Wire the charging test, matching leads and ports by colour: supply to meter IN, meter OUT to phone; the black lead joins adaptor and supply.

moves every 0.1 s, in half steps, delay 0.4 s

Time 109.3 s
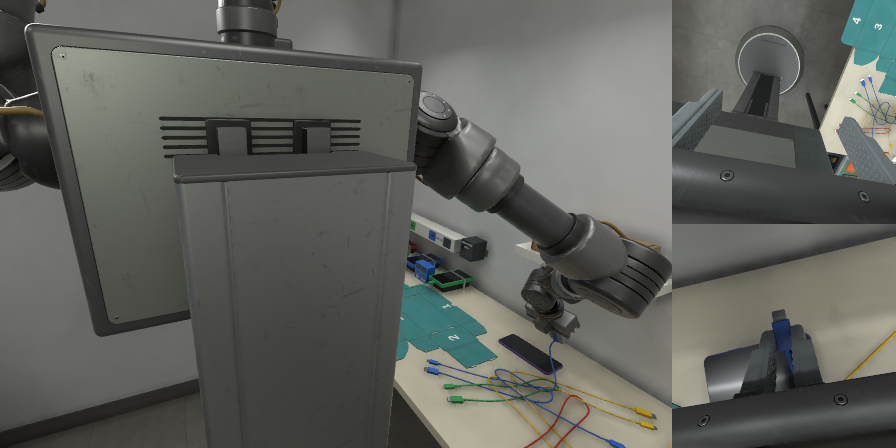C519 R652642448550582527549499413015e611557369 L467505412500600500591500542110e413418368

R436484531493456505500e504500517
R468492513496478504500e503500512
R488496503e504496504
hold
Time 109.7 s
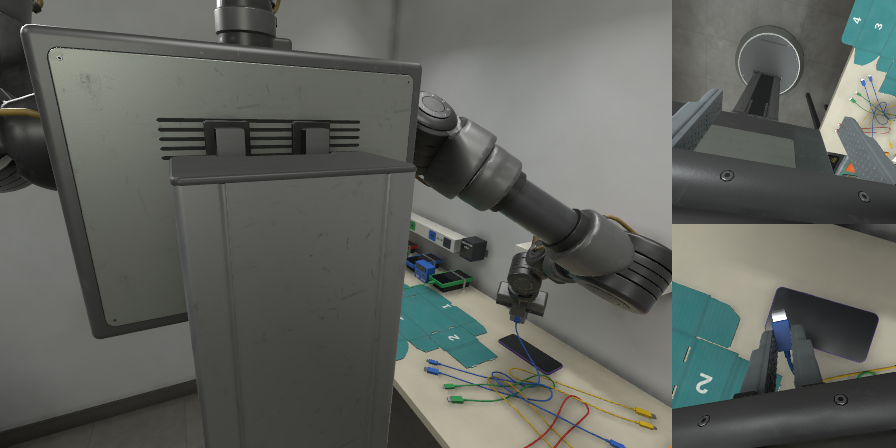C519 R629635459525587542587499451015e612554369 L466505411500600500591500542110e413418368

hold
R500498500
R498488500502498500500
R496468500504496498500e500494484
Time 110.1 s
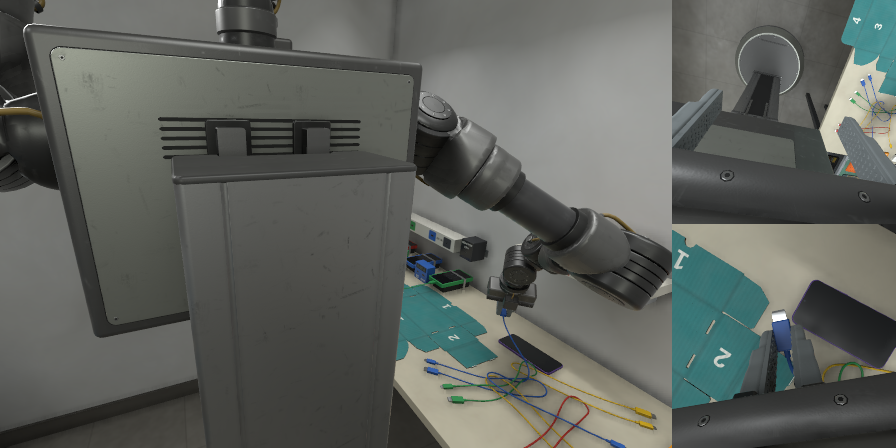C519 R623634462517589543593500464015e613554371 L466505412500600500591500542110e413418368

R490436497508492497500e488504464
R487398494515486496500e472522449
R483372490519482494500e462532445
R481358488521480494500e469524456
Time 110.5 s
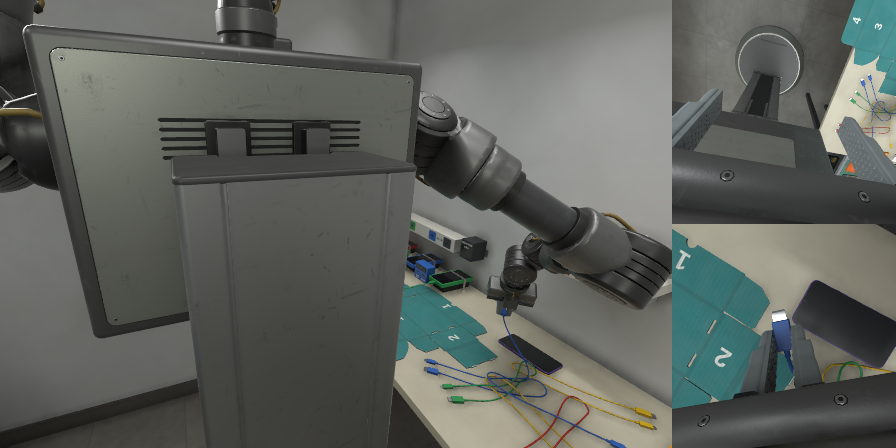C519 R623633462517589543593500464015e613554371 L466505412500600500591500542110e413418368

R481354488521480494500e484504466
R481360490521482496500e503474470
R485380492516484498500
R487410494512488497500
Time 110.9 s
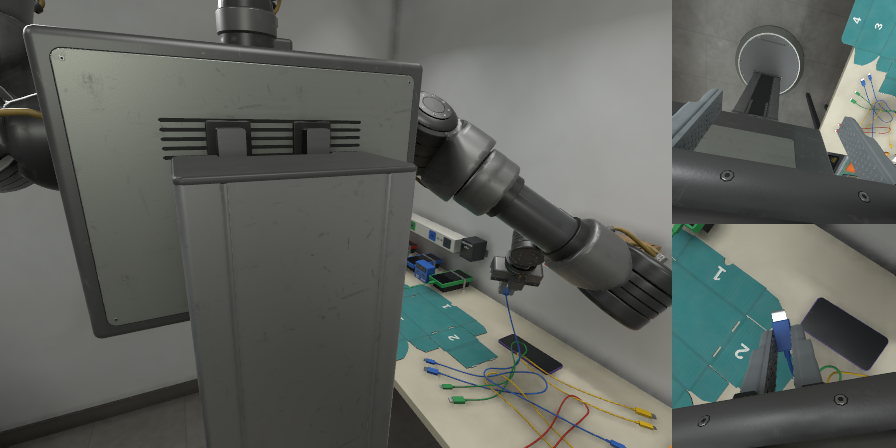C519 R620612461515583554596500473015e609556363 L466505411500600500591500542110e413418368

R490444497508492499500
hold
R500494500502498500500
hold
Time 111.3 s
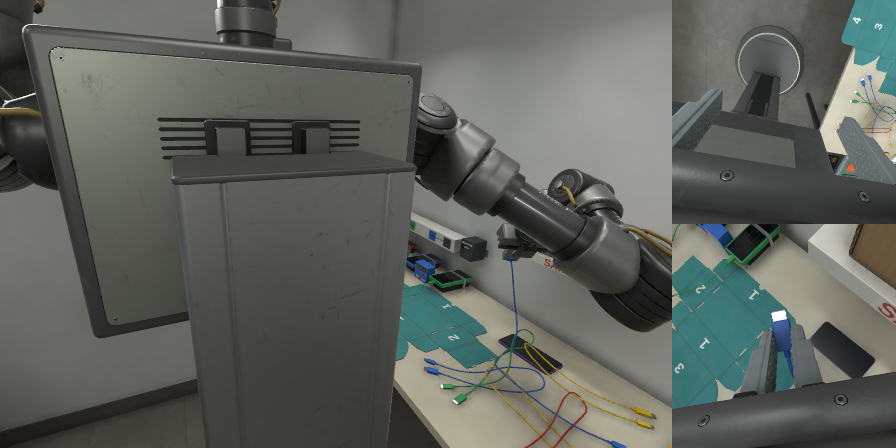C519 R617587459510575565599500485015e608553356 L466505412500600500591500542110e413418368

R500500500
hold
hold
hold
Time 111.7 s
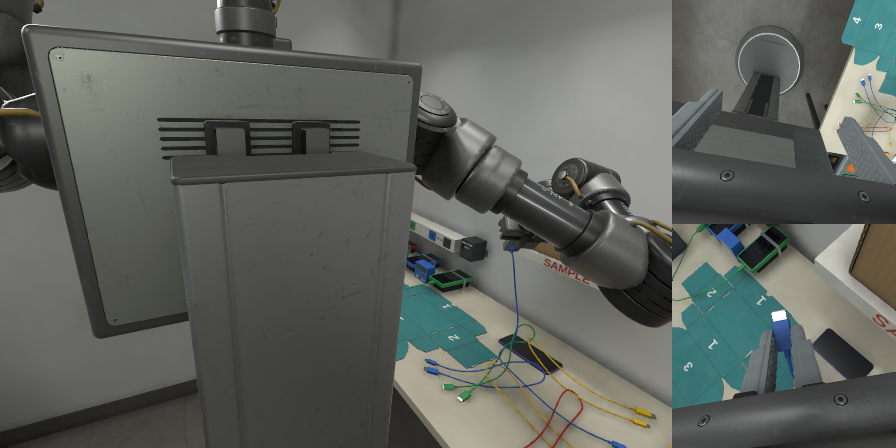C519 R616582458509573567599500487015e609550354 L466505412500600500591500542110e413418368

R496478502506496499500
R492450503512490499500
R485408504522482498500
R477376504532474500500
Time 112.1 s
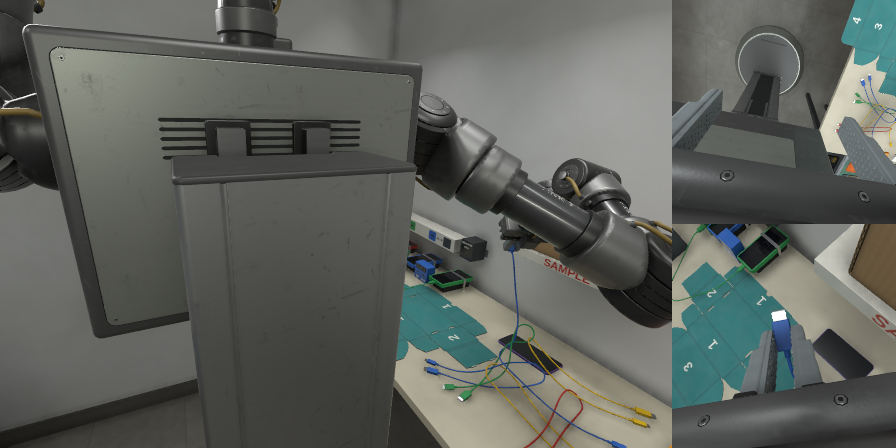C519 R616582458509573567599500487015e609550354 L466505411500600500591500542110e413418368

R471354507536468500500e499490488
R468348513536468502500e507500513
R467348525532470504500e524484535
R466352536526470505500e539462545
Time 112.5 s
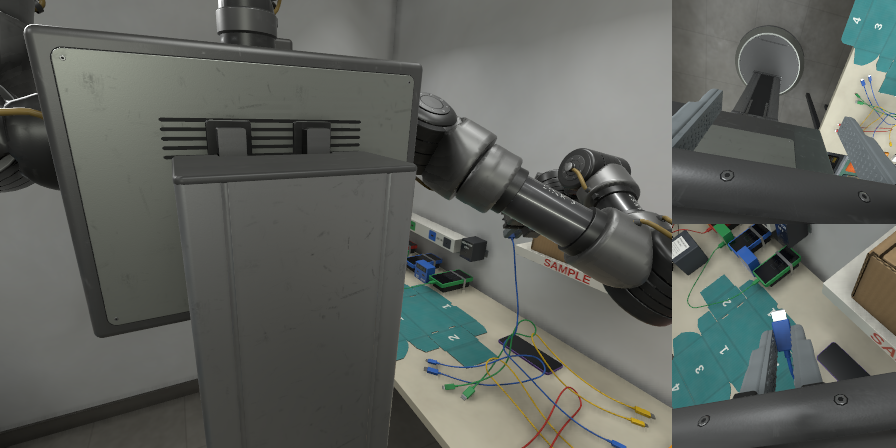C519 R615573459505568573600500493015e609548352 L467505412500600500591500542110e413418368

R465358542522470504500
R463368540518474504500
R470396531514480504500
R477426522510486503500
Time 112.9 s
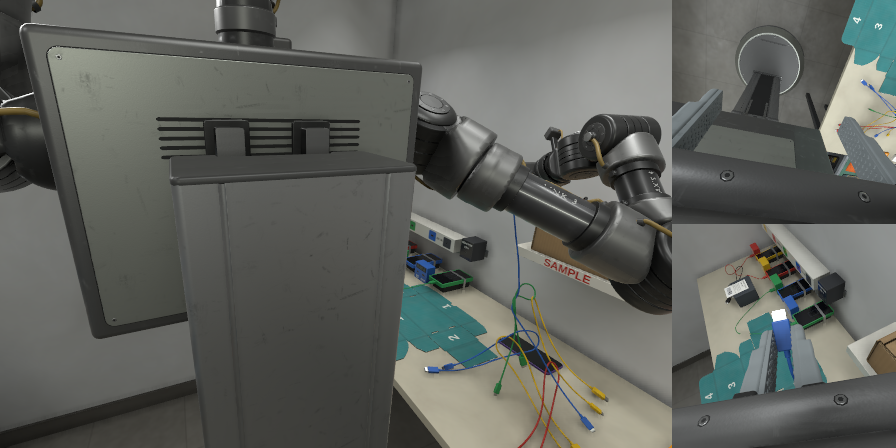C519 R609544461488549586599500514015e611545353 L466505411500600500591500542110e413418368

R489462511
R496486504504498500500
hold
hold
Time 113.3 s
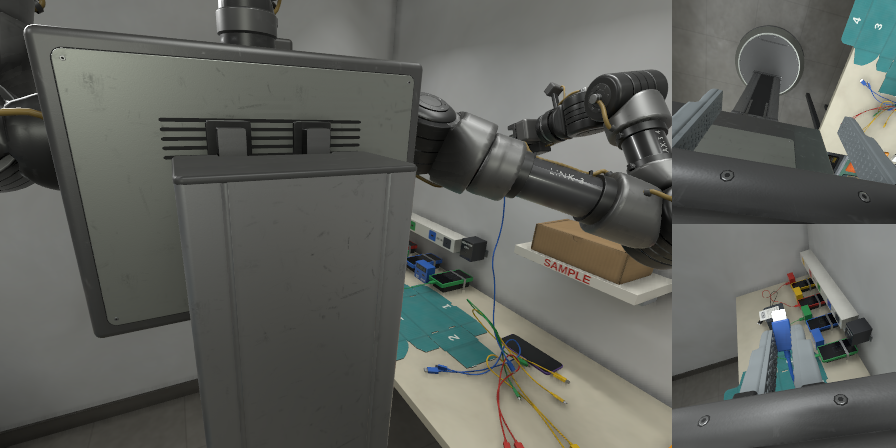C519 R602518469470538587595500532015e619534363 L466505412500600500591500542110e413418368

hold
R500500500
hold
hold
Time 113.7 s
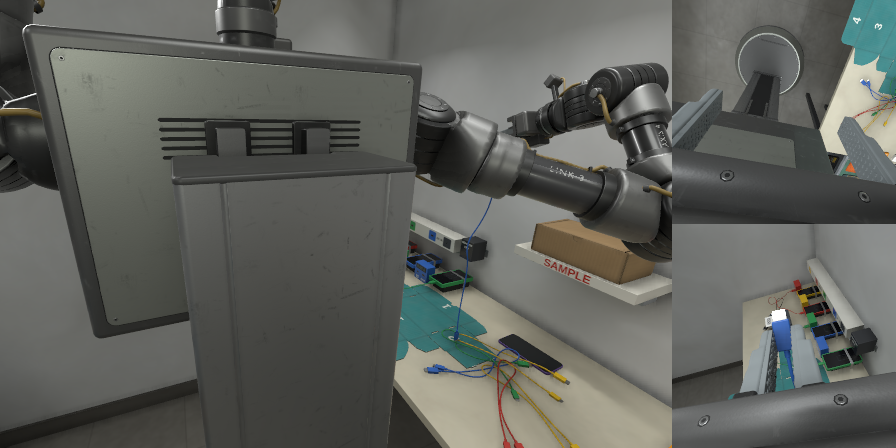C519 R601514470468536588594500534015e620533365 L466505412500600500591500542110e413418368

hold
hold
hold
hold
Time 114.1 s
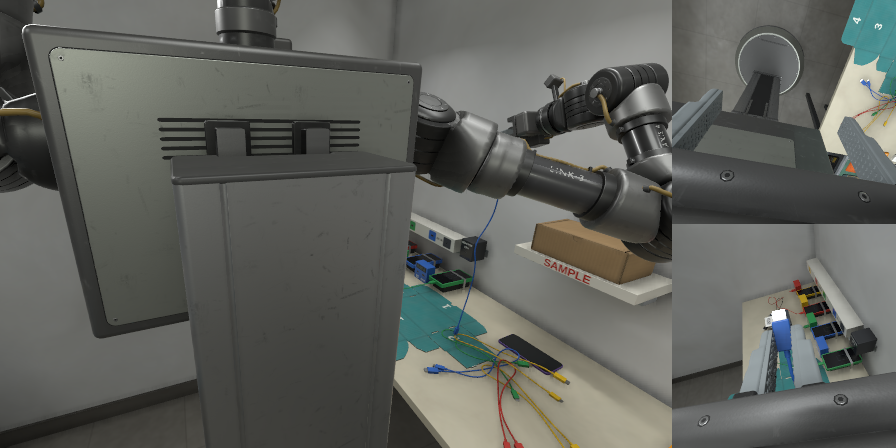C519 R601515470468536588594500534015e620533365 L466505412500600500591500542110e413418368

hold
hold
hold
hold
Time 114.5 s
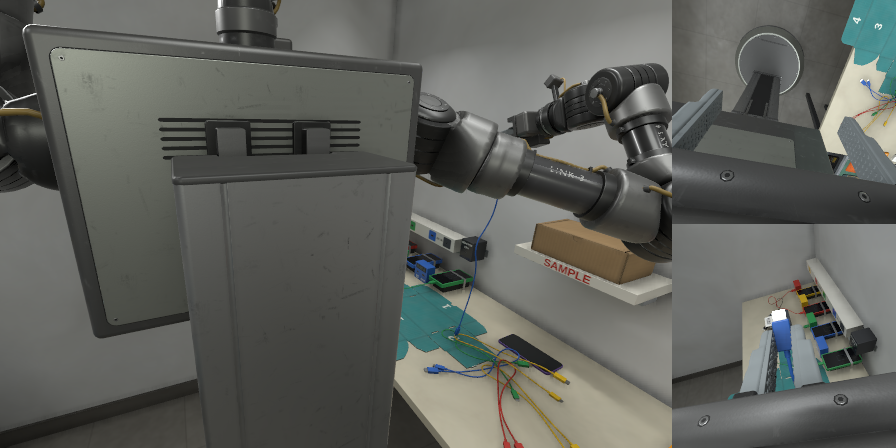C519 R601515470468536588594500534015e620533365 L466505412500600500591500542110e413418368

hold
hold
hold
hold
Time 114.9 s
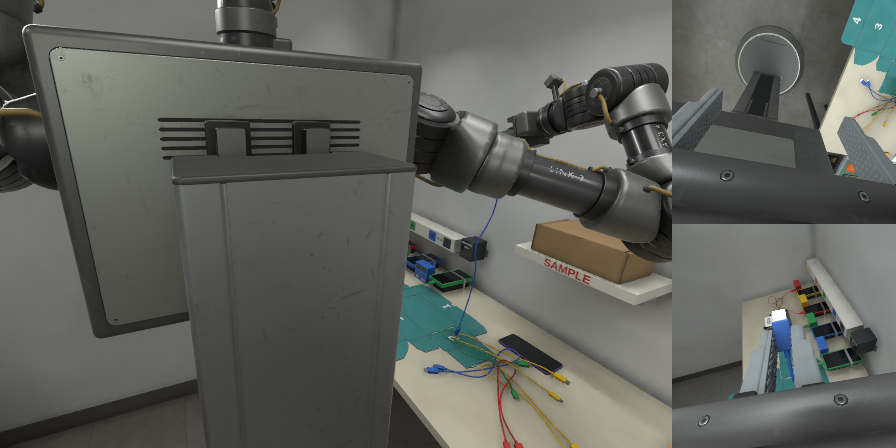C519 R601515470468536588594500534015e620533365 L466505412500600500591500542110e413418368

hold
R500498498500498500500
R501490492502494502500
R502478482506490503500
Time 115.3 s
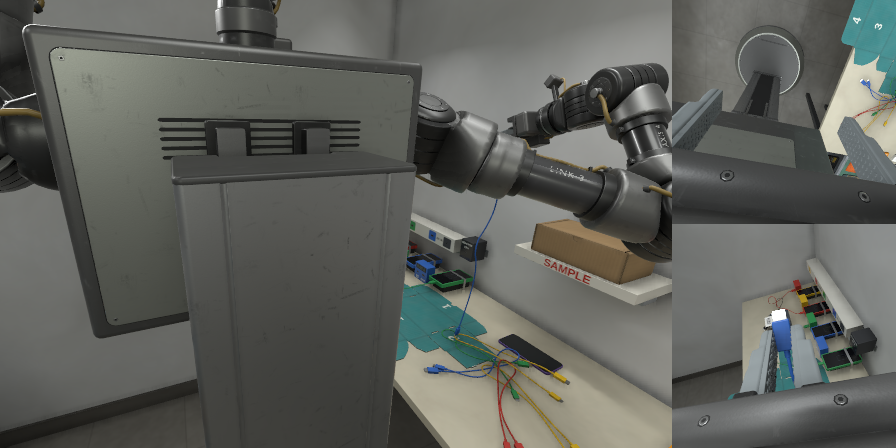C519 R601515470468536588594500534015e620533365 L466505412500600500591500542110e413418368

R504462468511482505500
R505450456513476506500
R502454460513478506500
R501466470509484505500
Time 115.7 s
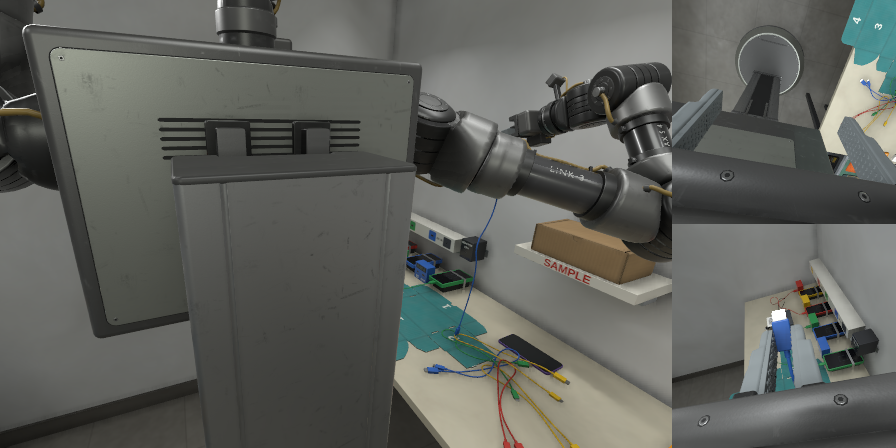C519 R601513469466535587593500536015e620533365 L466505412500600500591500542110e413418368

R500482486506490503500
hold
hold
R500500500
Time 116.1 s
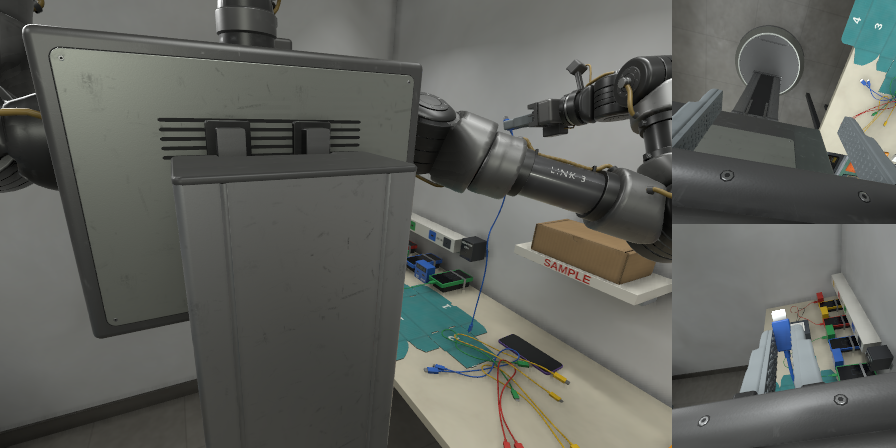C519 R602505461453527584587500548015e620532363 L467505411500600500591500542110e413418368

hold
hold
hold
B501500500
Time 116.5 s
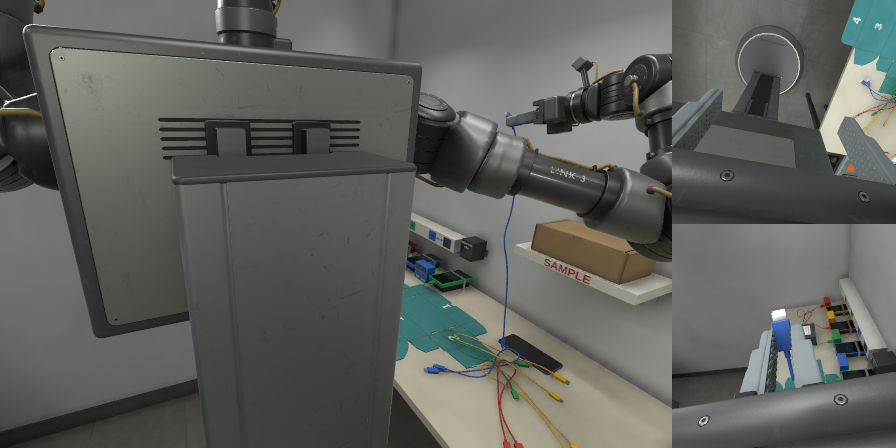C519 R602504460450525583586500551015e620532362 L466505412500600500591500542110e413418368

B507500500
B518500500
B530500501
B541500501
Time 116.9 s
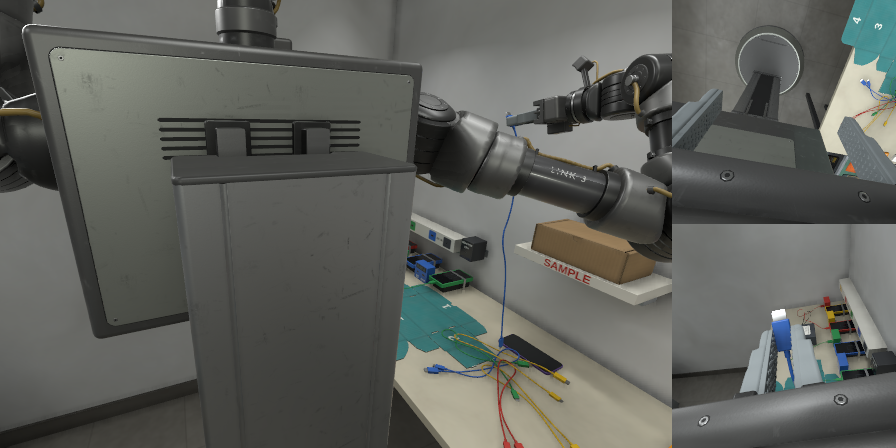C519 R603504460450525583586500551015e620532362 L466505411500600500591500542110e413418368

B551500502
B559500502
B564500502
B567500502
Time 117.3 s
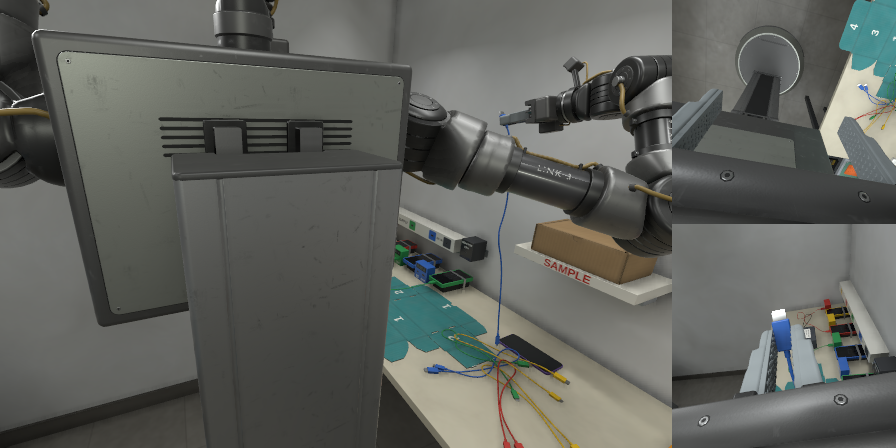C519 R599503467450524583586500551015e617532368 L463505418500600501591500542110e410418374

B567500502
B565500502
B560500502
B555500502
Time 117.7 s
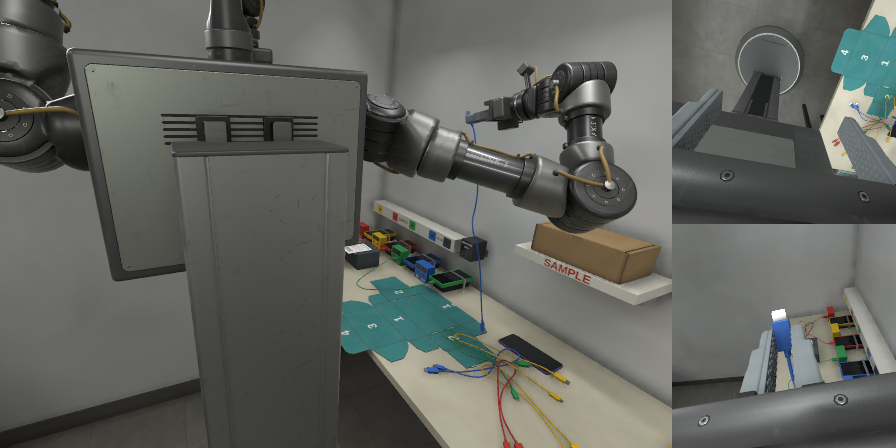C519 R587504492450525583586500552015e607532391 L452505443500600500590500543110e400418395

B546500501
B536500501
B524500501
B512500501
